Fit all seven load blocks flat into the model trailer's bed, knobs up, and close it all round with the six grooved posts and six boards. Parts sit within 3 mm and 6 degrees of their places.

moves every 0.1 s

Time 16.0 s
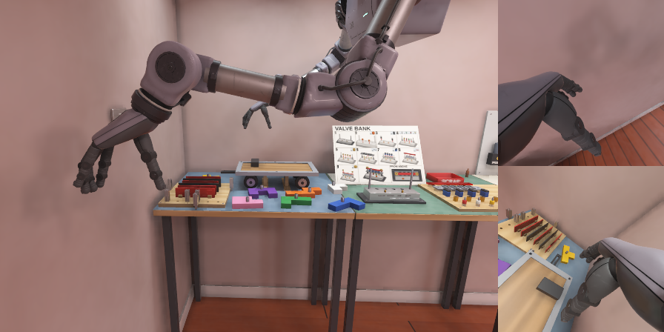C515 R513536598500600500400500505096t515488623i526605624m505606625r484606622l460602603e612455607 L449536373500600500600500495096t515512623i526395624m505394625r484394622l460398603e551497387

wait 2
Rr501490501l500498501
Rr504458494l505476507
Rr505437467l511447495
Rr504449447l512440467
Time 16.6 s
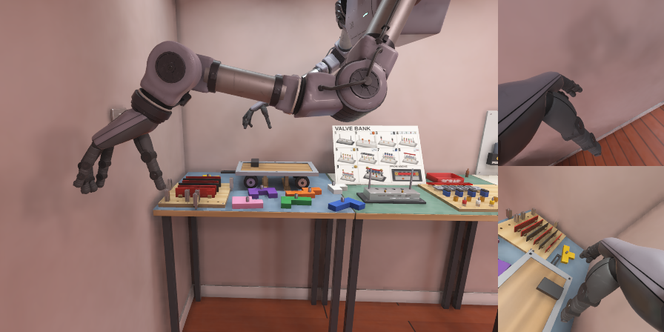C515 R513536598500600500400500505096t515488623i526605624m505606625r488563614l466575610e612455607 L449536373500600500600500495096t515512623i526395624m505394625r484394622l460398603e551497387

Rr501478457l507462454
Rr500496479l502490466
Rr500499493l499501485
Rr500500495l500501493
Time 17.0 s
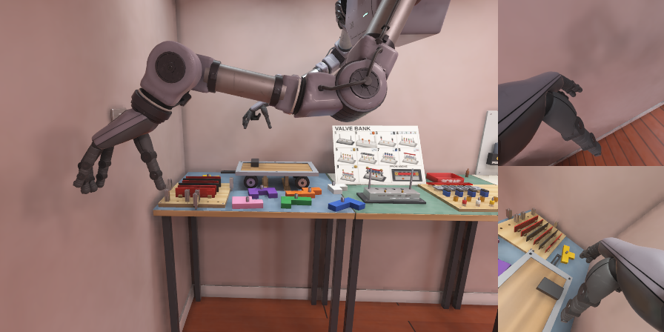C515 R513536598500600500400500505096t515488623i526605624m505606625r489539570l473538564e612455607 L449536373500600500600500495096t515512623i526395624m505394625r484394622l460398603e551497387

R500503500e500503500 L500503500
R500510500e500510500 L500510500e500510500
R500518500e500519500 L500518500e500518500
R500522500e501525499 L500522500e500521500
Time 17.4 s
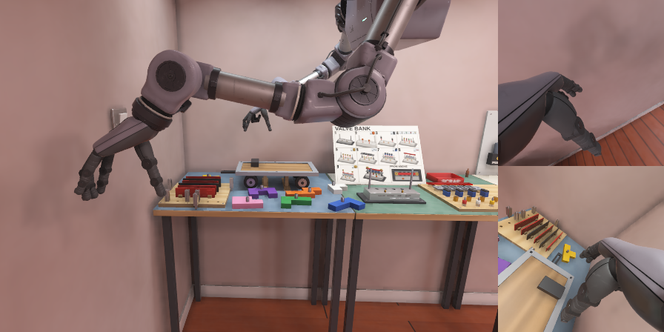C515 R513540598500600500400500505096t515488623i526605624m505606625r489540566l473538559e613460607 L449541373500600500600500495096t515512623i526395624m505394625r484394622l460398603e551501388

R500522500e501525498 L500522500e500521500
R500518500e498516502 L500518500e500520499
R500510500e498506503 L500510500e500512499
Re499501501
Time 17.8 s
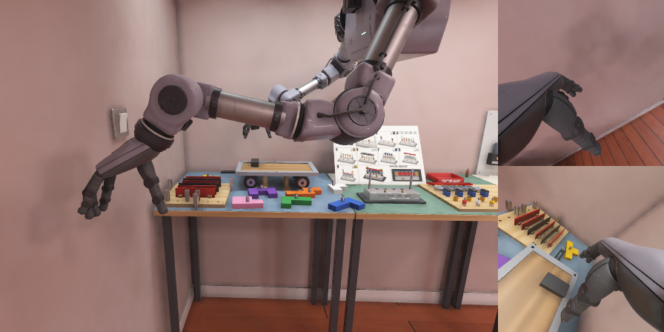C515 R513548598500600500400500505096t515488623i526605624m505606625r489540566l473538559e612467607 L449548373500600500600500495096t515512623i526395624m505394625r484394622l460398603e551509387

hold
hold
hold
R499500493t500501500i500499500m500499500 L506503505499501500500
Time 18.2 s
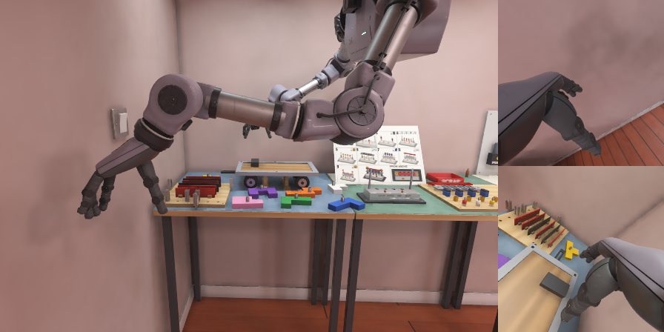C515 R513548598500600500400500505096t515488623i526605624m505606625r489540566l473538559e612467607 L448548373500600500600500495096t515512623i526395624m505394625r484394622l460398603e551508387

R499500484t500504501i500496501m500496500 L513506511499502499500
R499501473t500507501i499493501m500492500 L522509517498503499500
R498501466t500509501i499491501m500490500 L528511522498503499500
R498500462t500510501i499490500m500489500 L534511524497503499500
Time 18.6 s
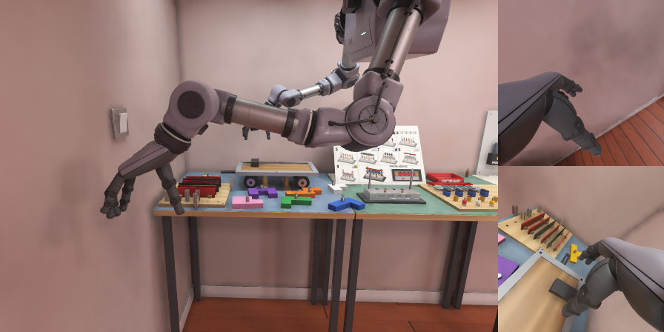C515 R513548588500600500400500505088t515495624i525598626m505599625r489540566l473538559e616482598 L457551380501600497600499491096t515512623i526395624m505394625r484394622l460398603e560513390

R498499464t500511500i499490500m500490500 L537509524498503499500
R498499472t500511500i499490500m500489500 L538507524498503499500
R499500482t500511500i499490500m500489500 L538504522498502499500
R499500492t500510500i499490500m500489500 L540502522499502499500
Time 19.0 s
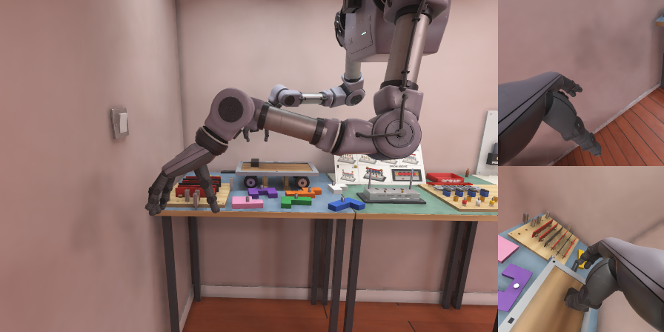C515 R512548575500600500400500505062t515508625i524585626m505585625r489540566l473538559e618499584 L473554390502600493599498488096t515512623i526395624m505394625r484394622l460398603e576519396

Rt500511500i499490500m500489500 L541499519
Rt500510500i499489500m500489500 L542496517499500500500
R500500500t500510500i499489500m500489500 L542494515
Rt500510500i499494500m500495500 L541492513499499500500
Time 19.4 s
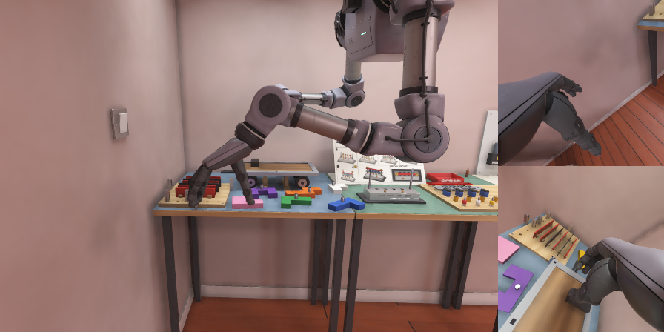C515 R512548575500600500400500505036t515520625i523571626m505571625r489540566l473538559e618500583 L491552397501600491599498487096t515512623i526395624m505394625r484394622l460398603e593521401

Rt500503500i500495500m500495500 L541489510
Rt500504500 L539488508500498499500
Rt500503499i500496499m500498499 L535487506500498500500
Rt501512497i499493498m500495498r500500498l500500498 L527489504500498500500
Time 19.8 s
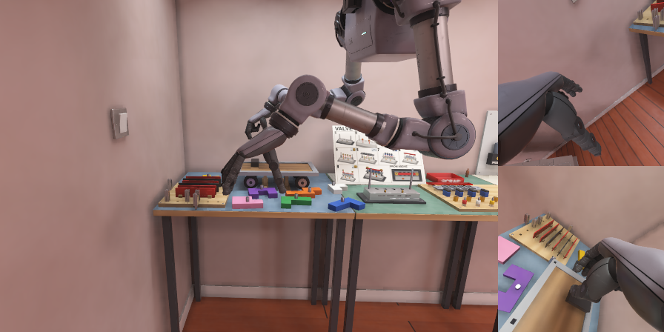C515 R512548575500600500400500505025t515526625i522566626m505566625r489540566l473538559e618500583 L508547401501600490599498490096t515512623i526395624m505394625r484394622l460398603e609520405

Rt500501500i500499500m500499500r500500499l500499500 L519493502
Ri500502501m500501501r500500501l500500501 L509496500
Rm500502501r500500501
Ri500502500
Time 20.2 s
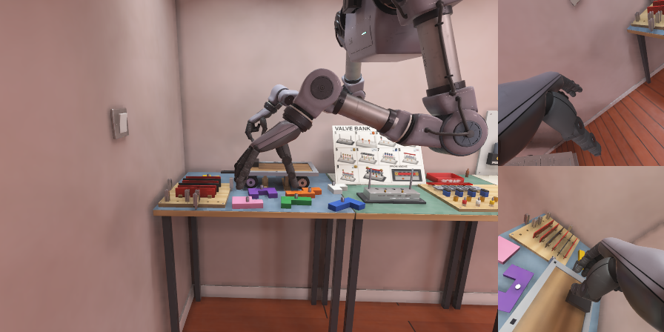C515 R512548575500600500400500505022t515528624i522565626m505566625r489540566l473538560e618500583 L513545401501600490600498491096t515512623i526395624m505394625r484394622l460398603e614519406

hold
B499501500
B492505500
B481513500
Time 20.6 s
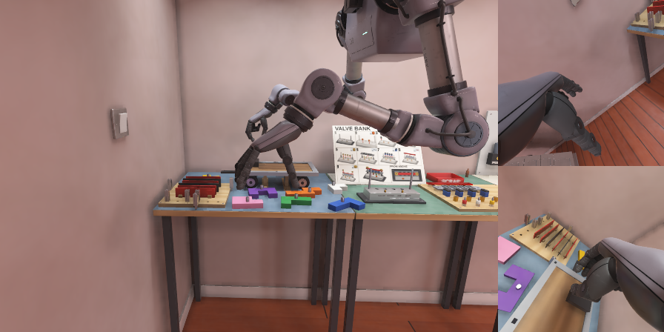C515 R513547574500600500400500505023t515528624i522566625m505566625r489540566l473538560e619500582 L514545400501600491600498491096t515512623i526395624m505394625r484394622l460398603e615519405

B468521500
B458527500
B454530500
B457528500
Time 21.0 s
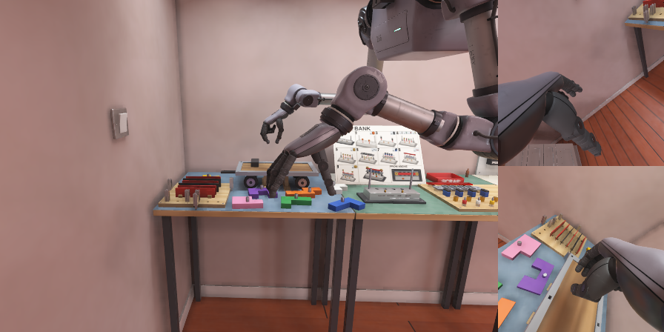C515 R531548561500600500400500505023t515528624i522566625m505566625r489540566l473538560e634500570 L532545387501600490600498491096t515512623i526395624m505394625r484394622l460398603e630519394

B464523500
B476516500
B490507500
hold
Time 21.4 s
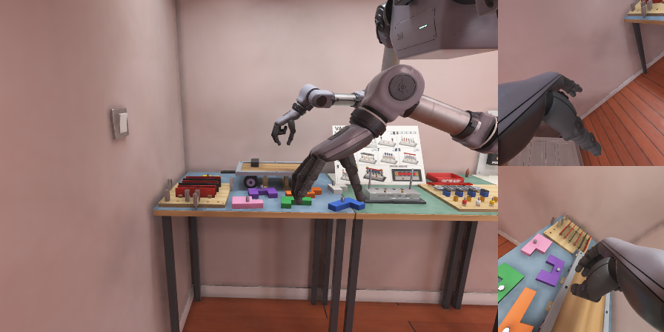C515 R540548554500600500400500505023t515528624i522566625m505566625r489540566l473538560e645500562 L541545381501600490600498491096t515512623i526395624m505394625r484394622l460398603e641519386

hold
hold
hold
hold
hold
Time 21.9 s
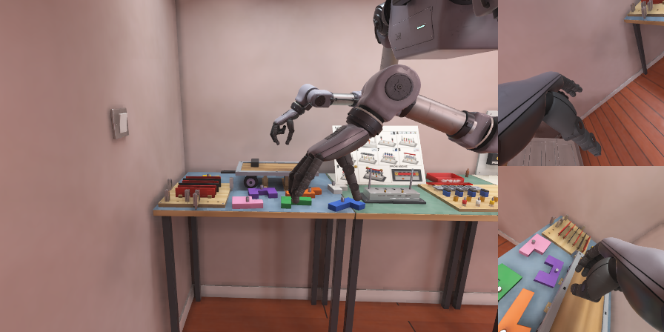C515 R539548555500600500400500505023t515528624i522566625m505566625r489540566l473538560e645500563 L540545381501600491600498491096t515512623i526395624m505394625r484394622l460398603e641519386

R496504495500498500500
R491509490500496500500
R484514482500493500500
R479518477500490500500
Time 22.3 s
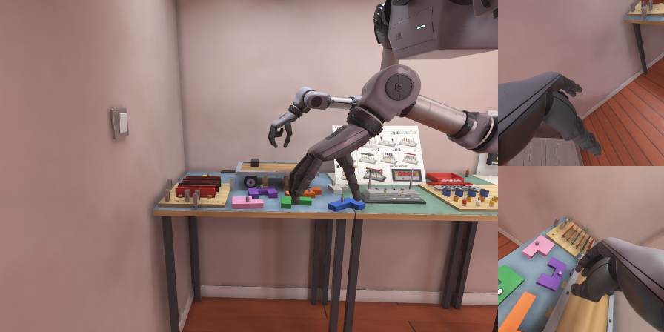C515 R535551551500600500400500499023t515528624i522566625m505566625r489540566l473538560e641508554 L540545381501600490600498491096t515512623i526395624m505394625r484394622l460398603e641519386

R475523472500488500500
R471526468500486500500
R470526466500486500500
R470527465500485500500
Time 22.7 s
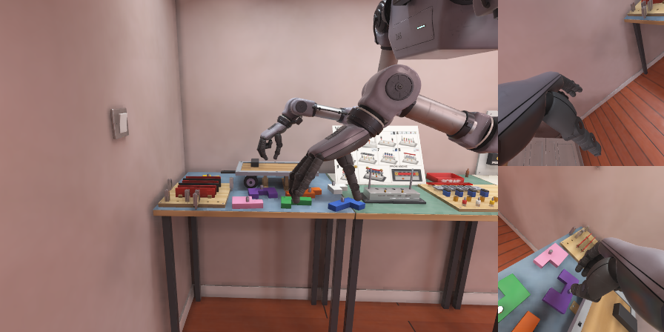C515 R523562538500600500402500480023t515528624i522566625m505566625r489540566l473538560e626519533 L540545381501600490600498491096t515512623i526395624m505394625r484394622l460398603e641519386

R470528465500485500500
R470527466500486501500
R470527467500486501500
R471527468500486500500
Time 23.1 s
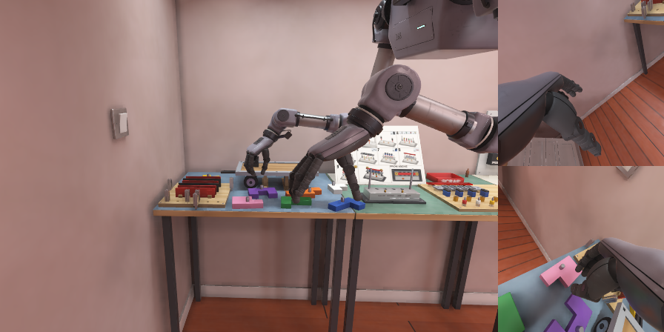C515 R510574523500600499409500458023t515528624i522566625m505566625r489540566l473538560e610522518 L540545381501600490600498491096t515512623i526395624m505394625r484394622l460398603e641519386

R476526474501489500500
R481525479501491501500
R490521487500495501500
R495516494500498500500
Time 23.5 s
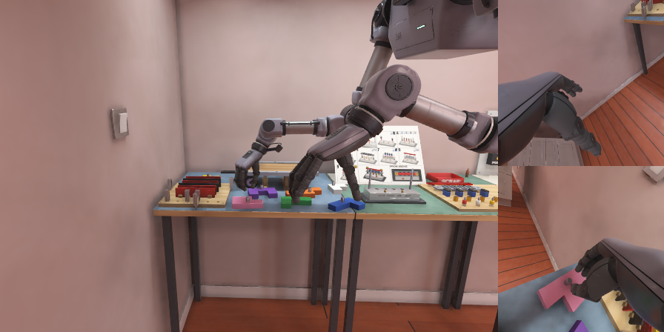C515 R502585514500600500416500446023t515528624i522566625m505566625r489540566l473538560e598520512 L540545381501600490600498491096t515512623i526395624m505394625r484394622l460398603e641519386

R499508498500499500500
hold
hold
R500500501
hold
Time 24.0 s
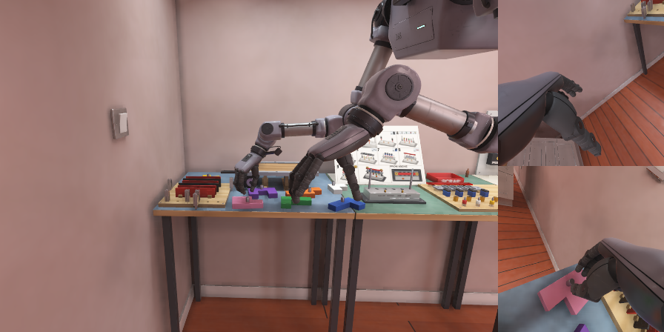C515 R502587513500600500416500446023t515528624i522566625m505566625r489540566l473538560e597519512 L540545381501600491600498491096t515512623i526395624m505394625r484394622l460398603e641519386

hold
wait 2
R500504499
R500509498
R500513498
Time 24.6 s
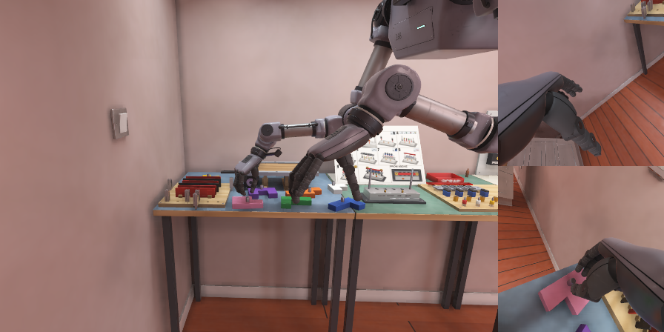C515 R501589513500600500416500446023t515528624i522566625m505566625r489540566l473538560e596519512 L540545381501600490600498491096t515512623i526395624m505394625r484394622l460398603e641519386

R500516499
R500514499
R500510500
R500505500
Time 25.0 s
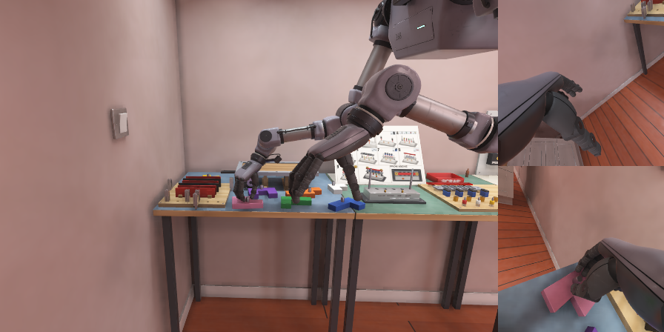C515 R501595512500600500416500446023t515528624i522566625m505566625r489540566l473538560e594518512 L540545381501600490600498491096t515512623i526395624m505394625r484394622l460398603e641519386

hold
hold
Rt500504500i500496500m500497500
Rt500506500i500495500m500495500
Ri500495500
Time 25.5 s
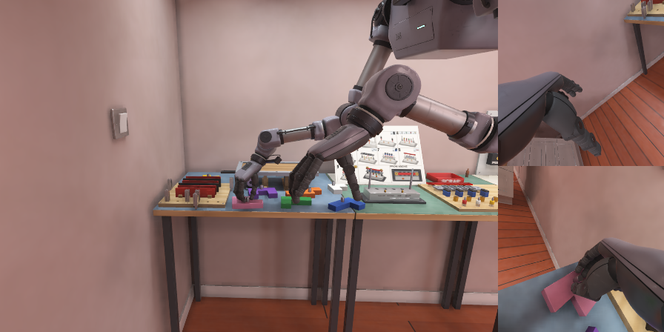C515 R501595513500600500416500446017t515531625i522563625m505563625r489540566l473538560e594518512 L540545381501600491600498491096t515512623i526395624m505394625r484394622l460398603e641519386

Rt500505500i499495500m500495500
Rt499500500i500495500m500495500
R500500500t500499500i499494500m500495500
Ri499494500m500495500
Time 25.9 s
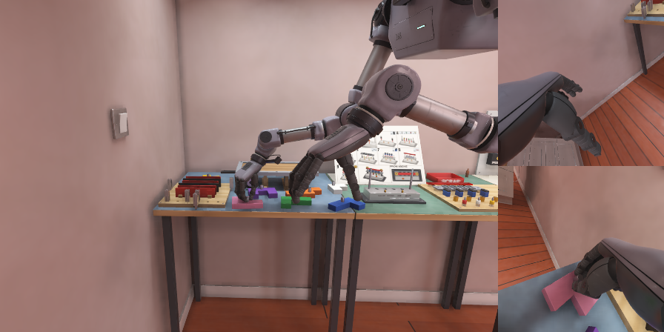C515 R501595513500600500416500446010t515533625i521558626m505557625r489540566l473538560e594518512 L540545381501600491600498491096t515512623i526395624m505394625r484394622l460398603e641519386

Ri500500499m500495500
Ri500501499m500495500
Rt501510497i500494498m500498498r500500499l500500499
Rt501517495i499490498m500496497r500500497l500500497
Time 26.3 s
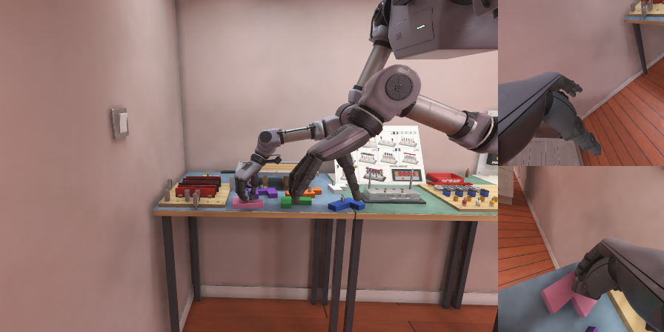C515 R501595513500600500416500446008t515532625i521556625m505554626r489540566l473538560e594518512 L540545381501600491600498491096t515512623i526395624m505394625r484394622l460398603e641519386

Rt501512497i499493499m500497498
Rt501513496i499493497m500496497r500500497
Rt502515496i499491497m500494497r500500497l500500498
Rt502516495l500500498
